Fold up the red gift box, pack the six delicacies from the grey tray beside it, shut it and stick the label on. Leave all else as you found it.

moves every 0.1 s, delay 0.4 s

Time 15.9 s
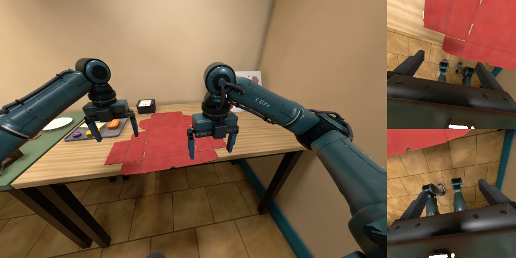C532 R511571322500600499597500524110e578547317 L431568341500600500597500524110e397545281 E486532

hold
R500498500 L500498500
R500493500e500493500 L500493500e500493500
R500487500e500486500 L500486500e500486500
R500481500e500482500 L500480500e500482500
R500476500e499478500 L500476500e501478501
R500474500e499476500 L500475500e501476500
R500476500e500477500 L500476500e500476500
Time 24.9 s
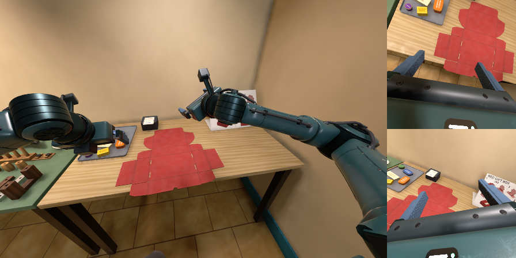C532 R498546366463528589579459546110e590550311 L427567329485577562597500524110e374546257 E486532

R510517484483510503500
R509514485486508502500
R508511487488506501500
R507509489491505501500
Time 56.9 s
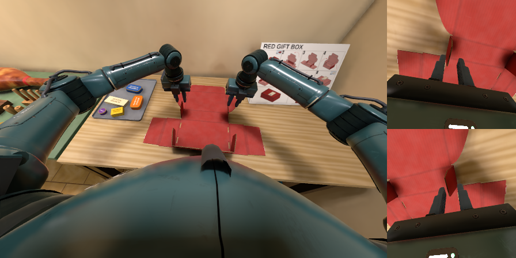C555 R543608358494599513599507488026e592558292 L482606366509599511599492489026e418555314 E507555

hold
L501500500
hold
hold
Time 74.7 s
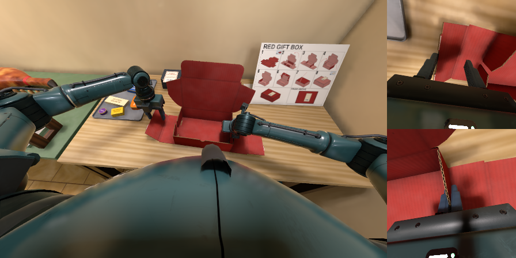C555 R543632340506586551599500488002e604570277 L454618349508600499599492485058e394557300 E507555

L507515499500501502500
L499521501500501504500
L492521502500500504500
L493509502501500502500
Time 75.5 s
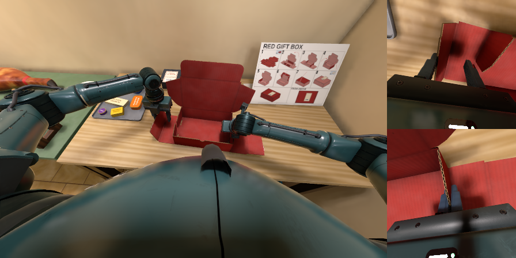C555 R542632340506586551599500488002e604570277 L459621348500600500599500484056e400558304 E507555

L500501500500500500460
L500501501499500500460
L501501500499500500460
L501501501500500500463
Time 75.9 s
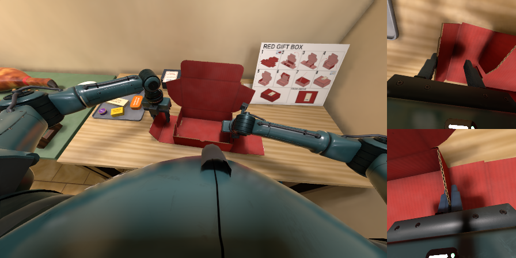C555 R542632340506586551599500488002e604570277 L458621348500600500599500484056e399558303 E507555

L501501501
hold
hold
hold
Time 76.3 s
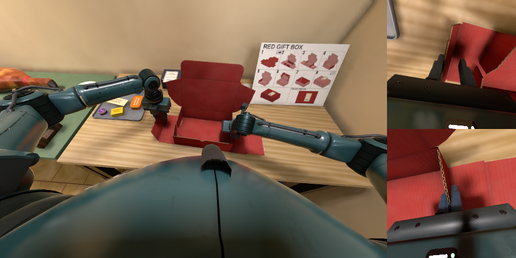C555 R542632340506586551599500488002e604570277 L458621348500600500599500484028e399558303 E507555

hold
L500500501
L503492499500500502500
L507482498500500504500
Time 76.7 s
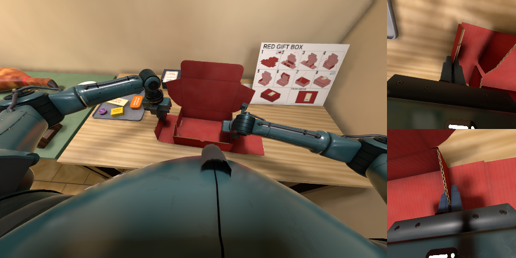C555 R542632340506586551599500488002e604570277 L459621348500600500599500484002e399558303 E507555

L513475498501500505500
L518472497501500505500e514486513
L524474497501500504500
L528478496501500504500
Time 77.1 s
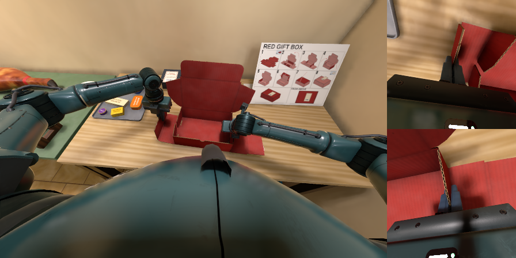C555 R542632340506586551599500488002e604570277 L459619348498600500599502484002e400558304 E507555

L532483496501500505500
L533489495501500505500
L528494496500501503500
L520498497500501502500
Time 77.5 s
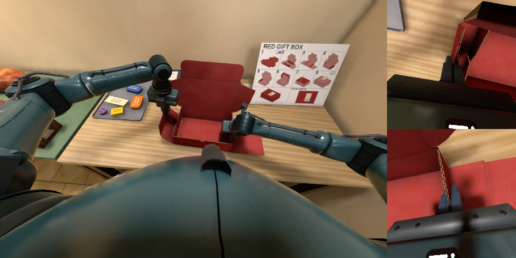C555 R542632340506586551599500488002e604570277 L467608346490599502598510485002e406553309 E507555

L511500499
hold
hold
L504501500500500498540
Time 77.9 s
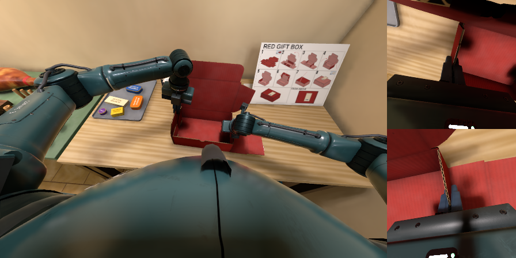C555 R542632340506586551599500488002e604570277 L480603344482598503597518485002e420551315 E507555

L504501500500500498540
L503501500500501498540
L500500501500500498540
L500500501499500499535
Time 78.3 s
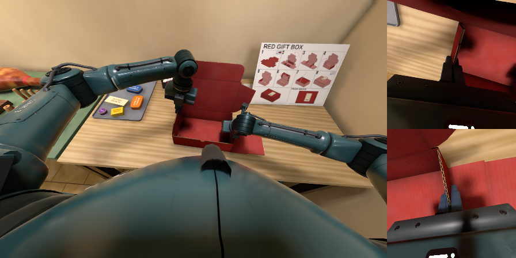C555 R542632340506586551599501488002e604570277 L480603344480598503597520485002e421551316 E507555

L500501501
L500501501500500500500
hold
L498499501500500498500
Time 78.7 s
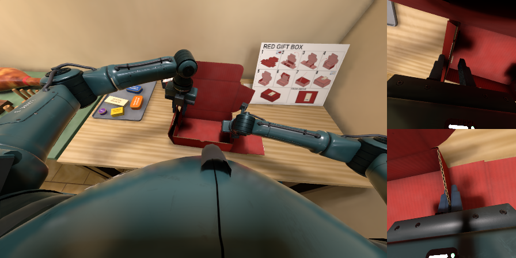C555 R542632340506586551599500488002e604570277 L481603344482598503597518485035e421551315 E507555

L483490503502500492500
L466482506503500486500
L455484509504501487500e443492475
L452491511505501491500
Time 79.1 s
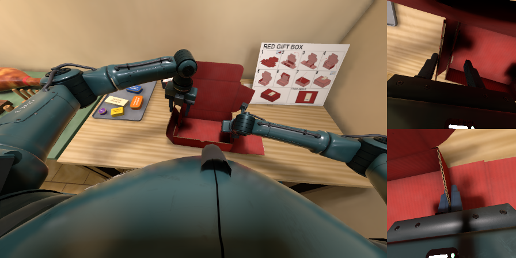C555 R542632340506586551599500488002e604570277 L481603344483598503597518484056e421551315 E507555

L450499514506500496500
L451508515506500498500
L463522514509500499500
L479533511512500499500
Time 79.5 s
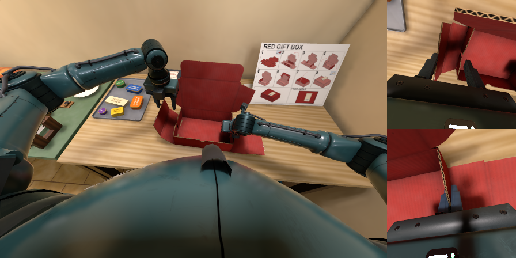C555 R542632340506586551599500488002e604570277 L466597347500600509599502484056e403549309 E507555

L505522505512500498500
L526503499511500498500
L536494495510500499500e511503510
L536494494509500499500e515503513
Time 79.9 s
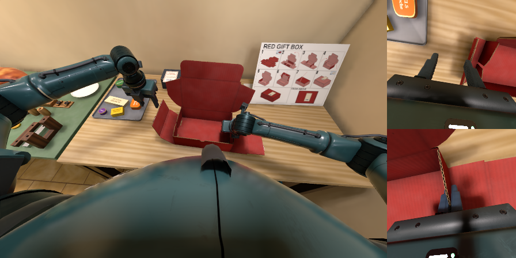C555 R542632340506586551599500488002e604570277 L448603352503598521599500484056e388549297 E507555

L536494495509500498500e516505513
L537495495508500498500
L534499495
L530504496501500500500
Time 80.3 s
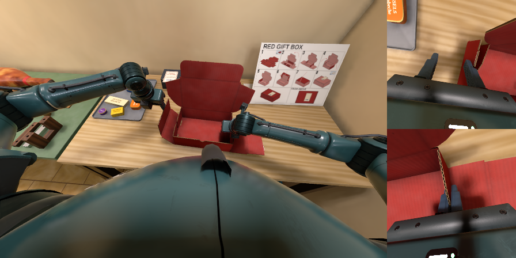C555 R542632340506586551599500488002e603570277 L458604352505593536599500484056e388553296 E507555

L526509496
L524514496
L519520497
L513524498
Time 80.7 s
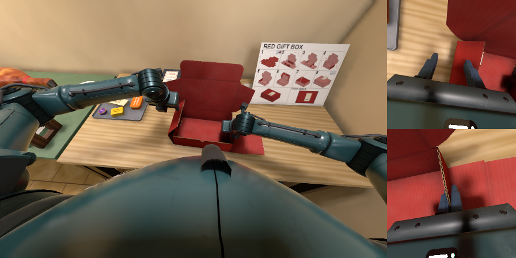C555 R542632340506586551599500488002e604570277 L473603349507589545599500485056e396555302 E507555

L507525499
L502524500e501507498
L498525501
L497523501
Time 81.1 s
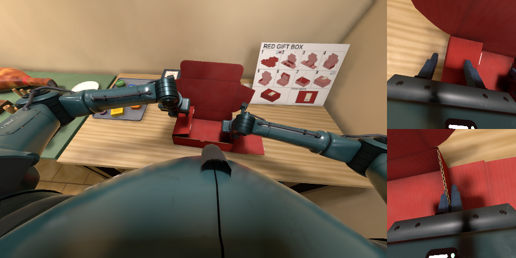C555 R542632340506586551599500488002e604570277 L482609348507589545599500485056e405560306 E507555

L498515501
L499506501
hold
hold
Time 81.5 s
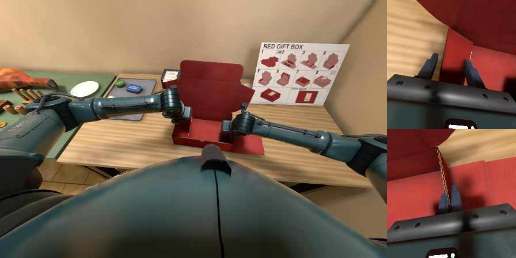C555 R542632340506586551599500488002e604570277 L483619348507589545599500485056e407564306 E507555

L498502501501500500460
L497504501502500500460
L496505501503500500460
L496505501503500500463
L496505502503500500500
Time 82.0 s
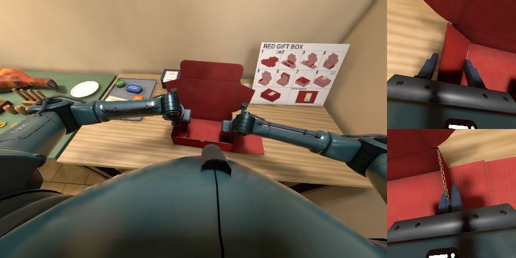C555 R542632340506586551599500488002e604570277 L483622348508589545599500484056e406565305 E507555

L496505502503500500500
L498507501502500500500
L500508500502501500500
L500511500
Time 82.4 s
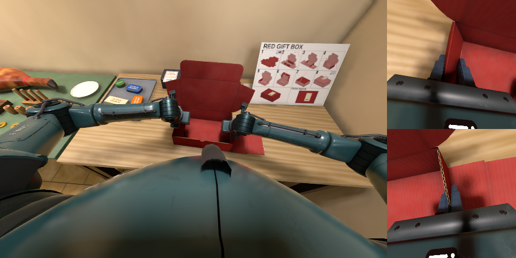C555 R542632340506586551599500488002e604570277 L481623348508587549599500484025e405566304 E507555

L501515500500500500500
L501520500
L502524500
L502525499
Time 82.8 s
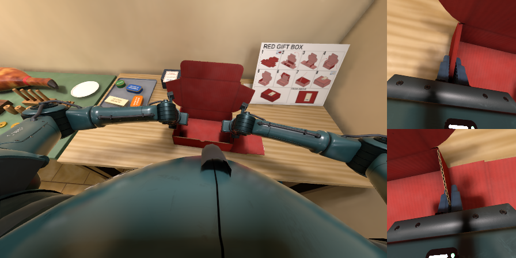C555 R542632340506586551599500488002e604570277 L480623348509584553599500484011e403567302 E507555

L502522499
L502522499
L502519499
L502511499
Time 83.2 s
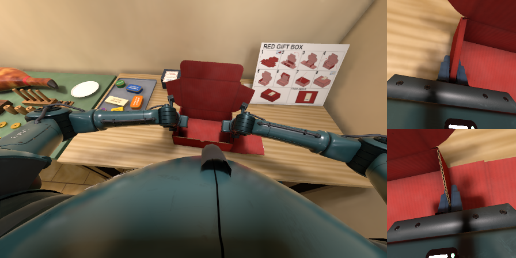C555 R542632340506586551599500488002e604570277 L480627349508584554599501485009e404569302 E507555

L503503500e500498501
L503501500
hold
hold
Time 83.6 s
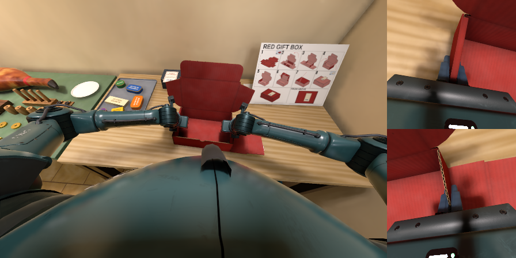C555 R542632341506586551599500488002e603570278 L479629349507585552599501485009e404570302 E507555

R500508499500500500540
R500508499500500500540
R501508499500500500540
R504508499499501499540
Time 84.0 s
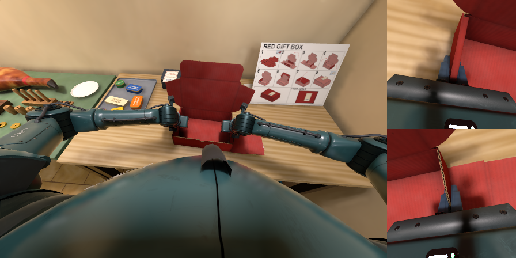C555 R542632340506586551599500488002e604570277 L479629348507586551599501485009e404569302 E507555

hold
hold
hold
hold
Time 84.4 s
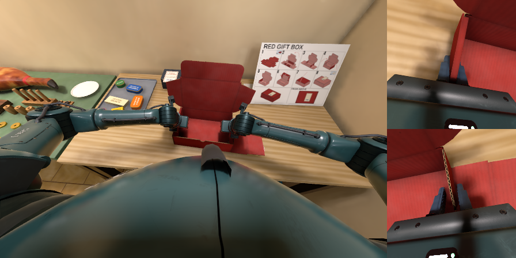C555 R541632340505585552599501489029e604570277 L480629348508586551599500485009e404569302 E507555

R505498499
R505480498e506488502 L500502501
R501461500e508481505
R499455500e507480505
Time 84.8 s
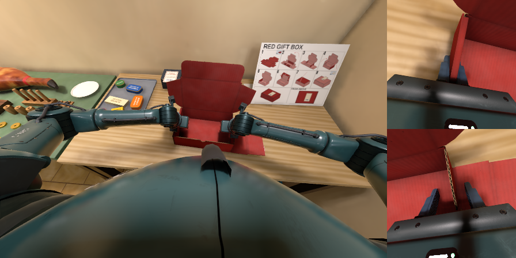C555 R541632340506585552599500489055e603570277 L480629348508586551599500484009e404569302 E507555

R504460498498500501500e508481502
R512467496494500502500
R520478493489500503500
R528491490486500504500
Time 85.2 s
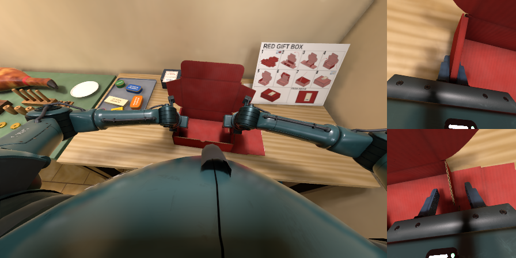C555 R542621340506586551599500488056e605566278 L480628348508586551599500484009e404568301 E507555

R532499489484500506500
R533501488483501506500
R532501488482501506500
R530504489482500506500
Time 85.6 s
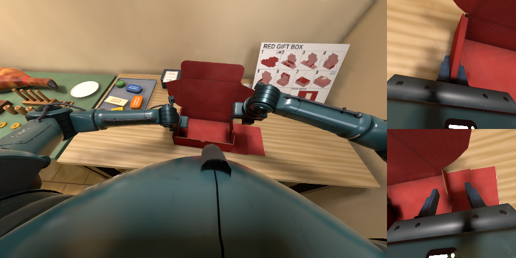C555 R548608337503591541599502488056e610558277 L480629348508586551599500484009e404569301 E507555

R528511490485500505500
R526521491489500503500
R522532493493500502500
R516543496e501510493
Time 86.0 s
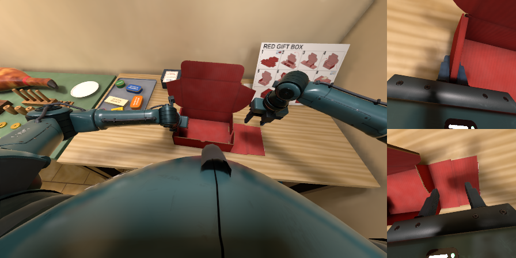C555 R562609332494598516599508486056e617554270 L480629348508586551599500484009e404569301 E507555

R510542499e498510498
R504530500
R501521500500500500500
R500518500
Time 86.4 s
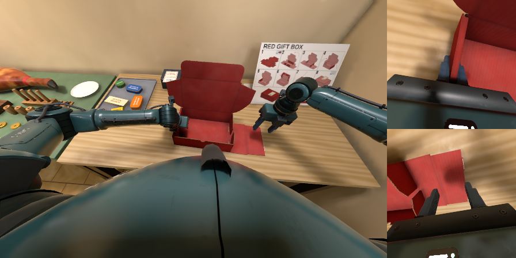C555 R573619328489599502598511484056e619555265 L480629348508586551599500484009e404569301 E507555

R500514500
R499508500
hold
hold
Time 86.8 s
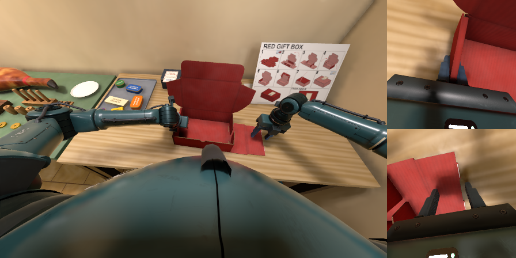C555 R575632328489599502598511484056e618559265 L480629348508586551599500484009e404569301 E507555

R497504501
R494501501
R489500502
R486500502
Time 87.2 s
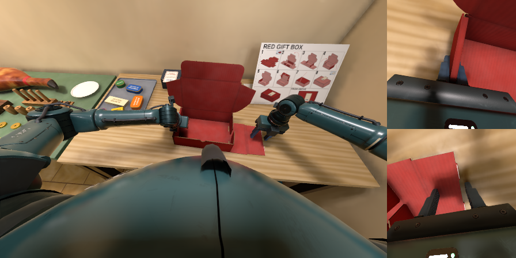C555 R575633328491600502598509484056e618560266 L480629348508585551599500485009e404569302 E507555

R491500501
R494499501
R495496501
R495492501
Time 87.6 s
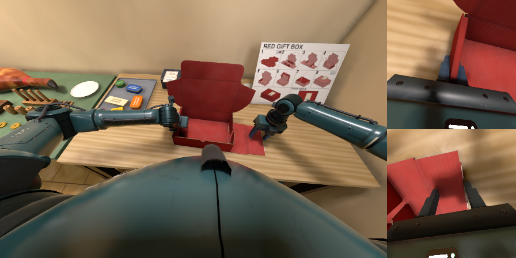C555 R572633328491600501598509484057e617560266 L480629348508586551599500485009e404569301 E507555

R494489501
R493488501
R492486501
R490485501
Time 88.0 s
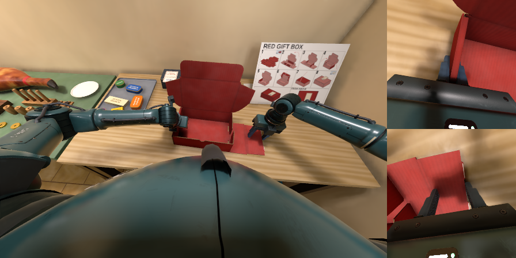C555 R572632329491600501598509484057e617561267 L479629348508586551599500485009e404568301 E507555

R487485502
R484485502
R485485502
R485486503
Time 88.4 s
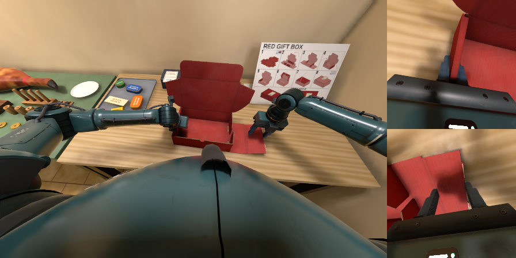C555 R571627329491600502598509484057e617559267 L479629348507586551599501485009e404568301 E507555

R482489503
R482493503
R489500502499500497500
R498508501499500494500
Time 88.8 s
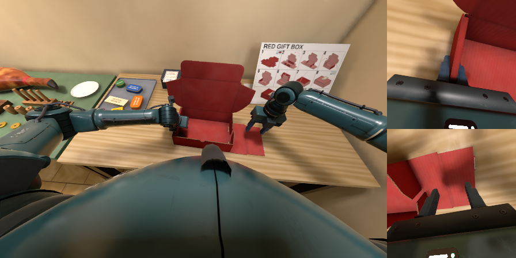C555 R565620330490599502598510484056e616558269 L480629348508586551599500484009e404568301 E507555

R506513500499500493500
R511513498499500494500e499499502
R509508499499500496500
R504503500
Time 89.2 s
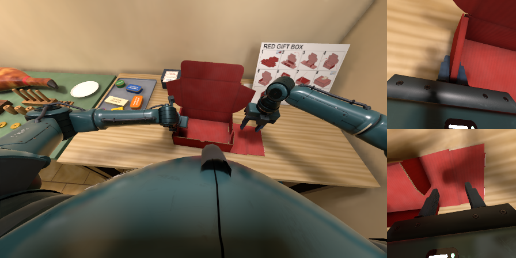C555 R559619331493600501598507484056e613558274 L480629348508586551599500484009e404568301 E507555

R500501500500500500500
hold
R502499500500500501500
R511495498501500506500
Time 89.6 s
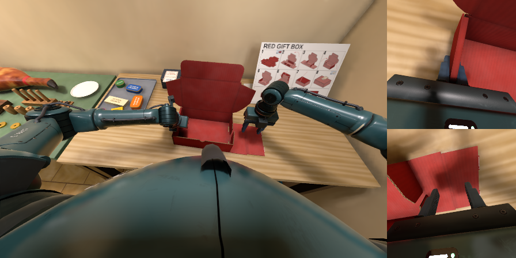C555 R562623330500600500599500484056e612558275 L480628348508586551599500484009e404568301 E507555

R521494496502500510500
R529505495501500508500
R529519495500500503500
R519523497
